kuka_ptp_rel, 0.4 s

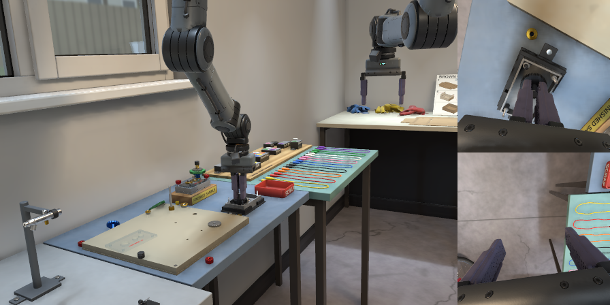R joints 16 -5 -17 81 -1 -98 19, 508 -95 1100, 0 0 -100, 0 100 0, 94. L joints -14 3 4 72 -7 -59 10, 280 287 847, 0 0 -100, -13 99 0, 11. Torso joints 763. Base. Camera -828 -188 1239, 89 40 -21, 40 -91 -6

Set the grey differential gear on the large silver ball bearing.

L: PTP_REL {A1 0.85, A2 0.09, A3 -0.22, A4 -2.09, A5 0.25, A6 1.25, A7 -0.10}
L: GRIP(0.1)
